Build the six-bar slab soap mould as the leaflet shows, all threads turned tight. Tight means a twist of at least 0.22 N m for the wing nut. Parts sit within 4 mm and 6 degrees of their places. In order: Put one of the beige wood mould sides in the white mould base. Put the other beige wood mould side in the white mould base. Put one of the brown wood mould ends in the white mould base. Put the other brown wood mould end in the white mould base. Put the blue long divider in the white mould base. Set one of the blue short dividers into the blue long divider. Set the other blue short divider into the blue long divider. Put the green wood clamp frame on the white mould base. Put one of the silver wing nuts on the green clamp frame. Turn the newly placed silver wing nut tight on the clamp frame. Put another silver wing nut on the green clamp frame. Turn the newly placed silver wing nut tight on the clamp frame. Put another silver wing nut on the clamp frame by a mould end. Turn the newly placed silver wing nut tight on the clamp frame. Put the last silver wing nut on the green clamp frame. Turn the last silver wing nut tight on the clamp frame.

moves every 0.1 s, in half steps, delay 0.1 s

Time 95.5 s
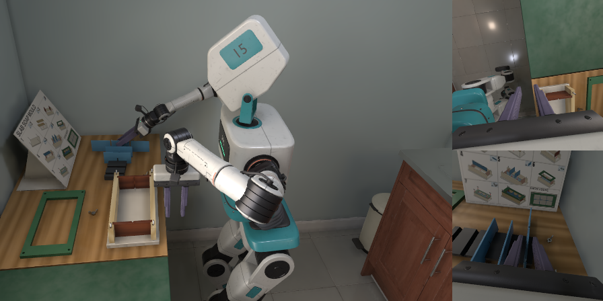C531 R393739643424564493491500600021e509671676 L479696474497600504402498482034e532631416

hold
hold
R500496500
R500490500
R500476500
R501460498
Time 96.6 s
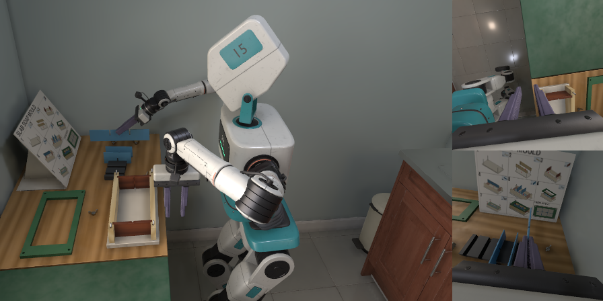C531 R394720638425564486482500598003e513668677 L479696474497600504402498482034e531631416

R525442416500462500500
R531452406500460500500
R533462400500458500500
R535470397500456500500
R534476394500456500500
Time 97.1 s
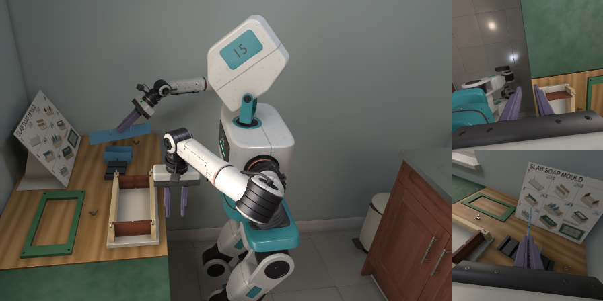C531 R402706614435565461448500585003e513667677 L479696474497600504402498482034e531631416

R536482395500458500500
R537488393498458499500e459510488 Le500500500
R539492394498458499500
R538492396499458502500
R540500397500456500500
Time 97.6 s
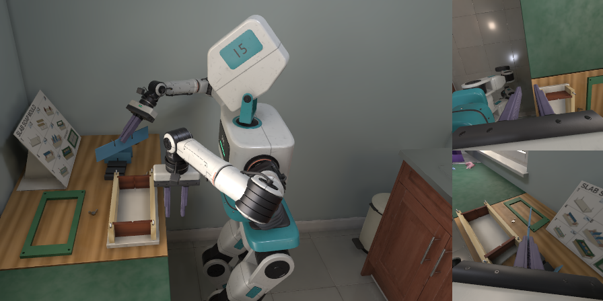C531 R411702588453564440421500562003e502670674 L479696474497600504402498482034e531631416

R540502397498456499500
R540508397498458499500
R539512399500460500500
R541516399500458500500e430516448
R541522404500458500500
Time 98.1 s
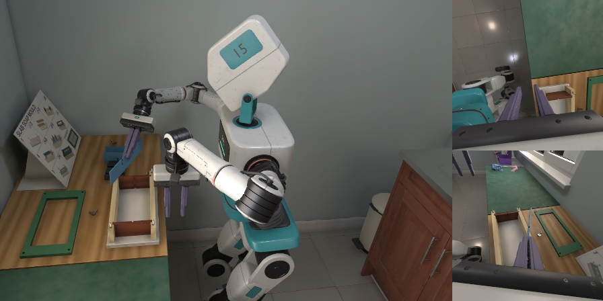C531 R424704556484564425402500521003e484676664 L479696474497600504402498482034e531631416

R538530409500460500500
R535540419500464500500
R527542435497470501500
R519540454497478501500
R512532472500486500500
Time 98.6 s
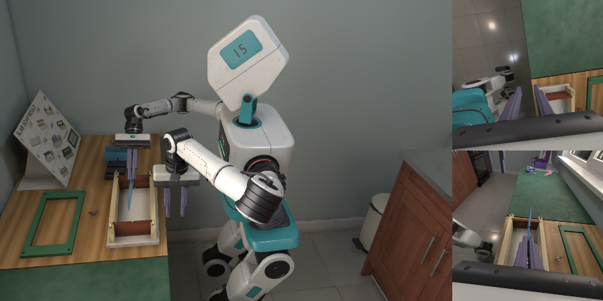C531 R433713535510564424401500487003e469683648 L479696474497600504402498482034e531631416

R506522488
R502514496500498500500
R500508500
R500504500
hold
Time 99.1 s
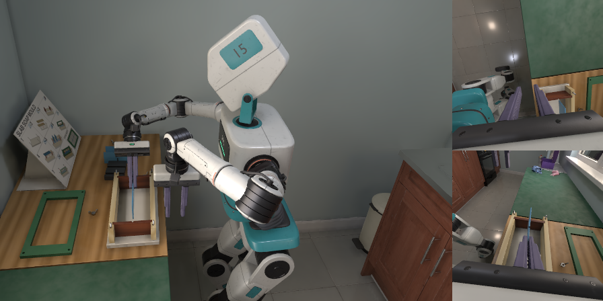C531 R434718532514564424402500482003e467686645 L479696474497600504402498482034e531631416

hold
hold
R498502499
R498504499
hold
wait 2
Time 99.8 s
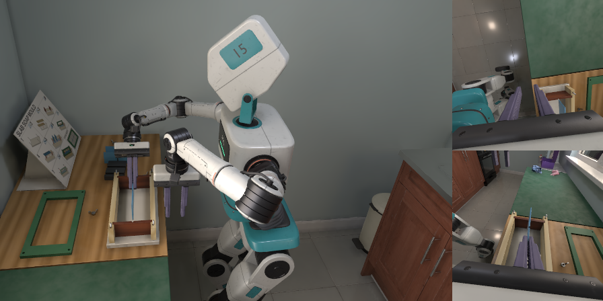C531 R434719532514564424402500482003e467686644 L479696474497600504402498482034e532631416

R498502499501502503500
hold
hold
hold
R502502501
R503506499499500497500
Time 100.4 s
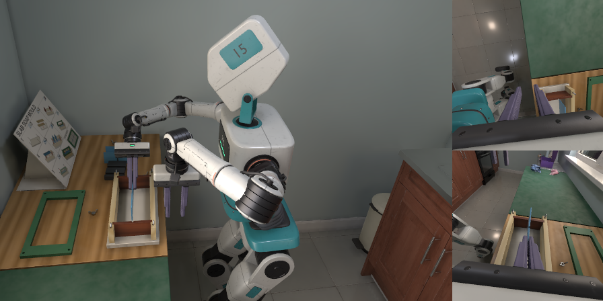C531 R434719532512564425401499483003e467686645 L479696474497600504402498482034e532631416

R503510499
R500510500
R500508500
R500510500500500500500
R500508500
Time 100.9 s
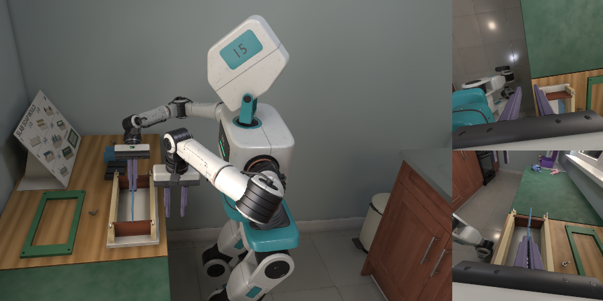C531 R434722532513564424401500483003e467687645 L479696474497600504402498482034e532631416

hold
hold
hold
R500506500
R500516500
R500524500
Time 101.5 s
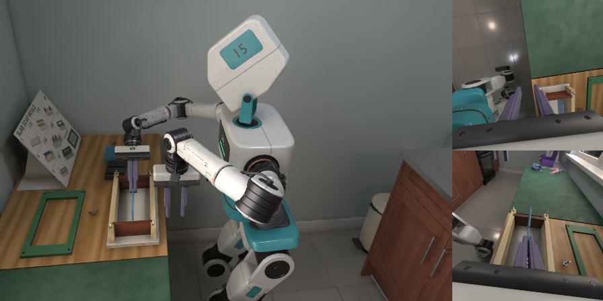C531 R434723532513564425401500483003e467688645 L479696474497600504402498482034e531631416

R500530500
R500532500
R500532500
R500528500
R499526502
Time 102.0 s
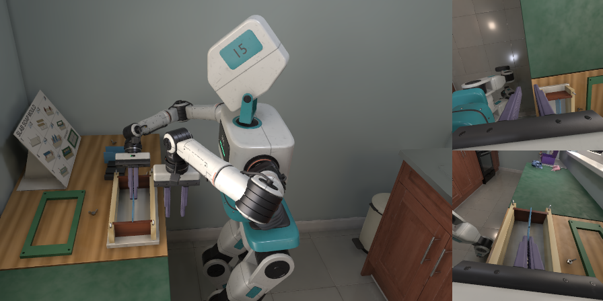C531 R434732532513564424401500483003e468691644 L479696474497600504402498482034e531631416

R499520502
R500514500500500500515
hold
hold
hold
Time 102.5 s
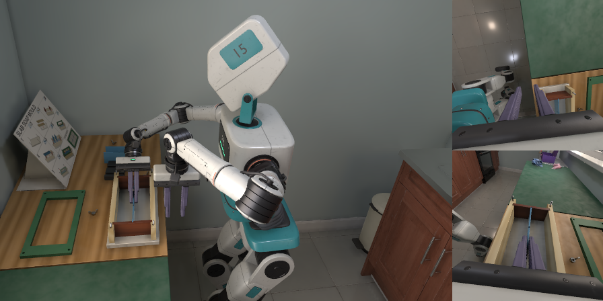C531 R434736532513564424401500483017e469693644 L479696474497600504402498482034e532631416

hold
hold
hold
hold
hold
